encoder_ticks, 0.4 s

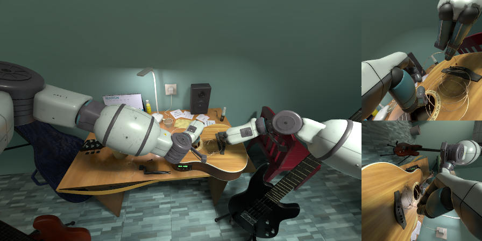R joints 56 73 -37 122 100 -40 -93, 641 -256 169, 69 18 -70, -25 97 0, 0, tips 21 50 154, 27 63 155, 9 56 78. L joints 123 21 -123 117 -1 -60 113, 689 -149 129, 43 -25 -87, -75 44 -50, 4, tips 24 -41 133, 27 -76 135, 9 -55 92. Torso joints 424. Base. Head -6 40. Camera 225 -9 636, 76 -8 -64, -10 -99 0
2685,2882,1622,3431,3186,1597,994,0,21,50,154,27,63,155,9,56,78,3444,2290,646,3377,2038,1370,3329,4,24,-41,133,27,-76,135,9,-55,92,424,0,0,2048,1983,2505

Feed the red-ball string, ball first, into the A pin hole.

2675,2892,1632,3417,3214,1596,962,0,23,69,148,28,48,149,9,55,79,3440,2246,662,3343,2063,1364,3324,4,24,-42,134,26,-76,135,9,-55,92,422,0,0,2048,1982,2505
